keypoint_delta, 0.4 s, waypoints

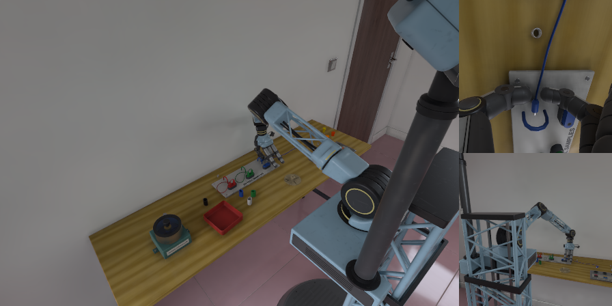R 175 1036 1353, 11 98 -14, 61 -18 -77, 12, tips 0 -18 157, 30 122 160, 0 17 160, -30 122 159. Base. Camera 1051, -3 59 81, 100 5 0

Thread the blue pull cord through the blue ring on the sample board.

R500503501504499495498501502t500501503i500503497m500496500r500502498 B500500500
